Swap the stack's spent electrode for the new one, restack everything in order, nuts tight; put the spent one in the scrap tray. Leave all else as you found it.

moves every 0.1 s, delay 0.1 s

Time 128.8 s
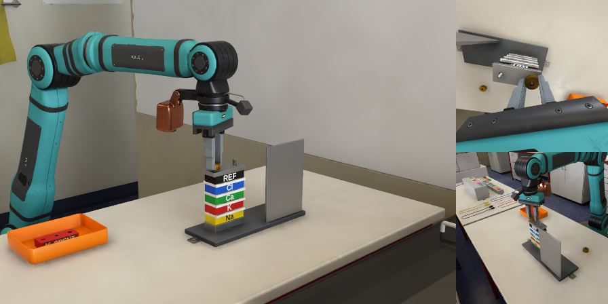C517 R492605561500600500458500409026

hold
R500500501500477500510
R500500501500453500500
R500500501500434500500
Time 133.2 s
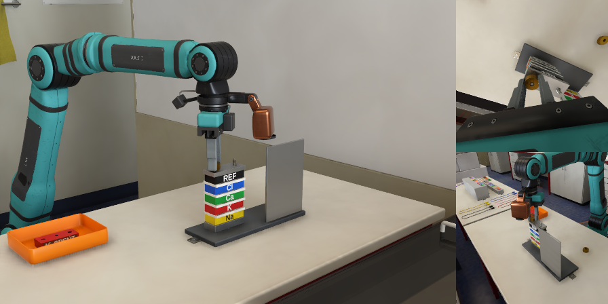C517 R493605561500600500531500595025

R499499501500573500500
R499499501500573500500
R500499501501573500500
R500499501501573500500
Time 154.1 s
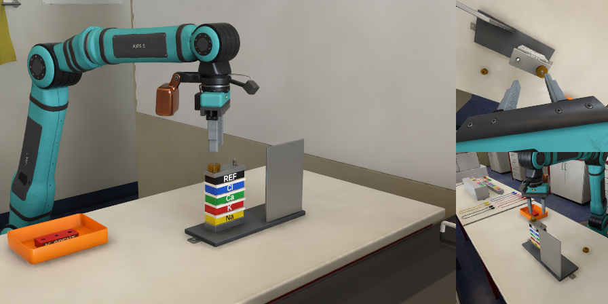C517 R494595569500600500492500400050

R507516557500430500500
R508519557500430500500
R507519557500429500500
R507519557500429500500
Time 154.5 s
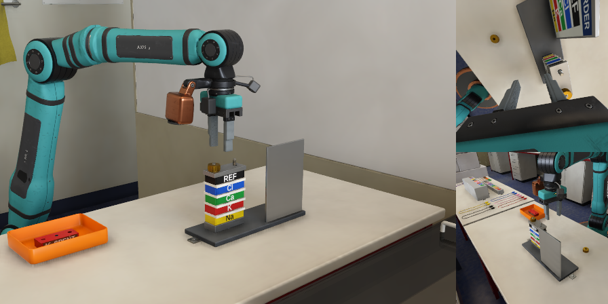C517 R496601587500600500565500424050

R507519557500429499500
R507521557500429499500
R507526556501430499500
R507535554500432500500
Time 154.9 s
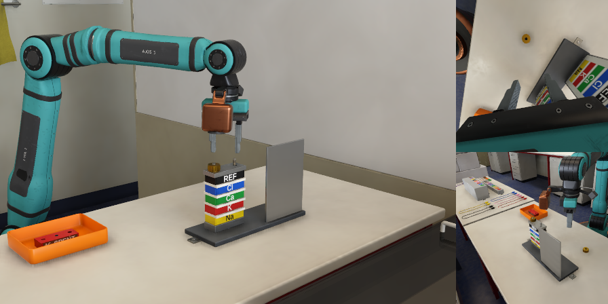C517 R499608606500600500600500495050

R506546547500440500500
R505555538500452500500
R502555526501468499500
R501546514501482499500
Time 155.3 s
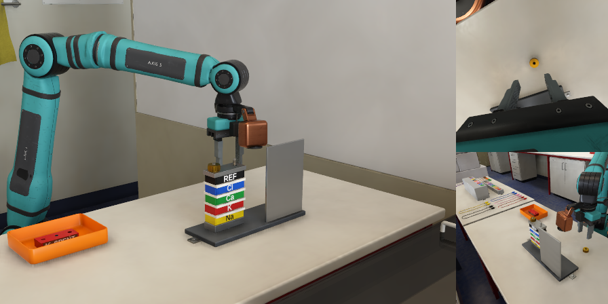C517 R501623621500600499582501558050

R499530506
R499515502
hold
R499500500500500500500
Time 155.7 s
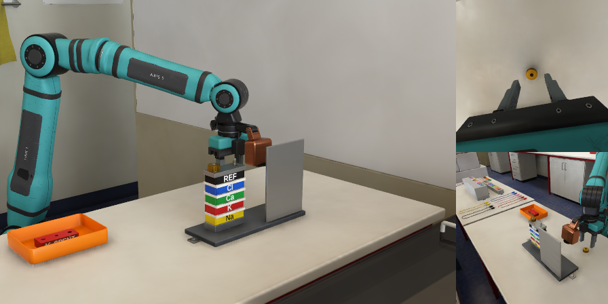C517 R502634624500600500575500566050

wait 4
R499499499
hold
hold
R498508499
R498518500
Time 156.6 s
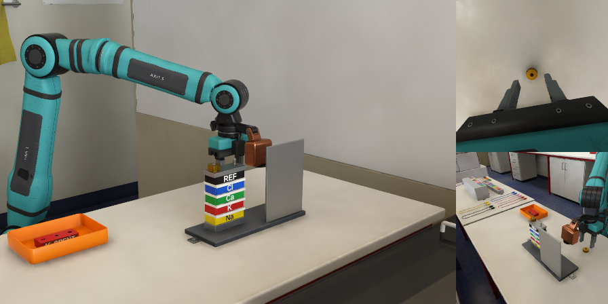C517 R502634623500600500575500566050

R499526500
R499527500
R499519500
hold
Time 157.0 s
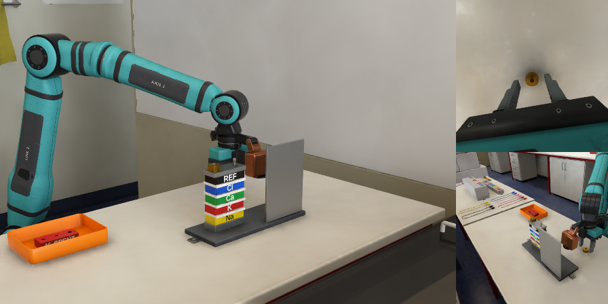C517 R501642623500600500575500566050

hold
hold
hold
R500499500500500500460
R500499500500500500460
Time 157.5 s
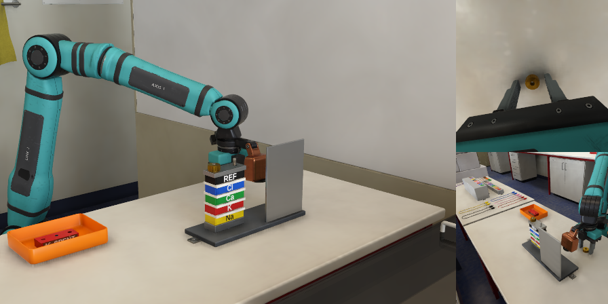C517 R501644623500600500575500566050

R499499500500500500460
R499499500
R499494500
R499485500
R499469499500498500500
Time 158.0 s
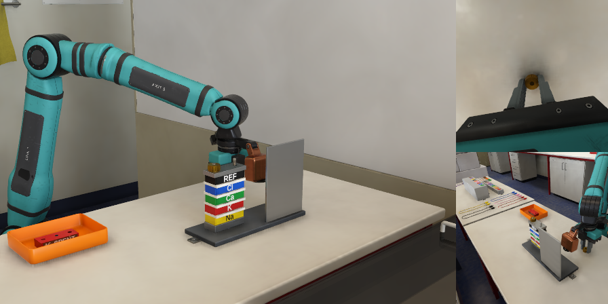C517 R501644623500600500575500566026

R499450497500495500500
R499436493500488500500
R500427488500479500500
R500427481500466500500
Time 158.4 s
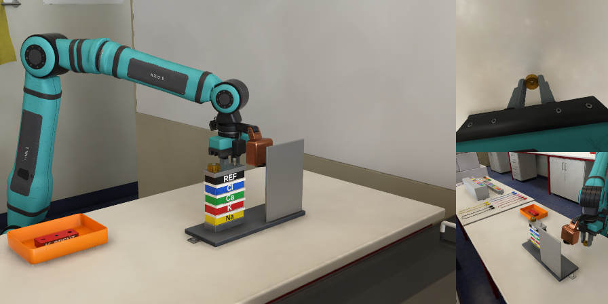C517 R502631622500600500571500570026

R500429473500453500500
R500437468500443500500
R500447464500438500500
R501457464500436500500
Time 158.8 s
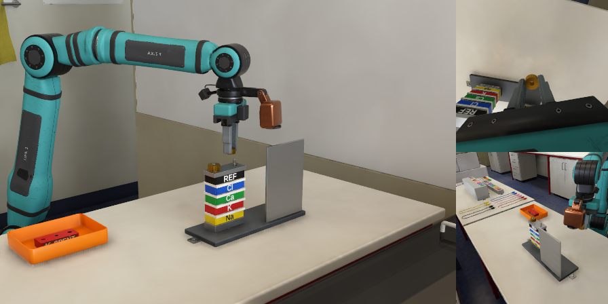C517 R502607615500600500532500595026

R501466463500436500500
R501472463500435500500
R500478463500435500500
R501482463500435500500
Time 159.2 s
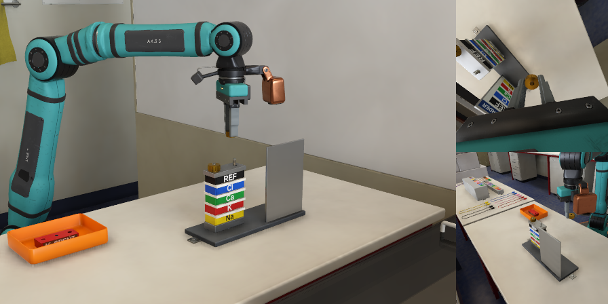C517 R502595603500600500461500592026

R500485464500435500500
R501488464500435500500
R501492464500435500500
R501494464500435500500
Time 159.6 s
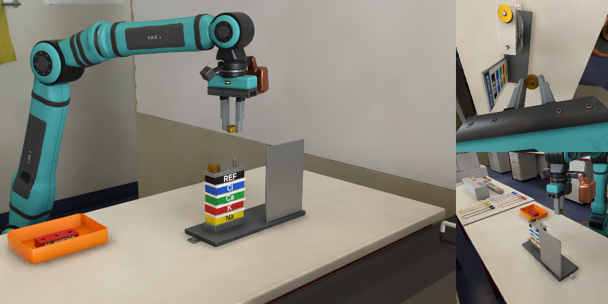C517 R503590591500600500409500541026

R501499464499434500500
R501504463499434500500
R500514467499440500500
R500527474499454500500
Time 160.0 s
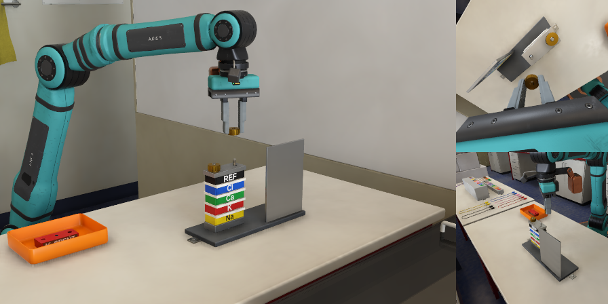C517 R504589579501600500405501467026

R500531484500470500500
R500524493499484500500
R500513498
R499504500
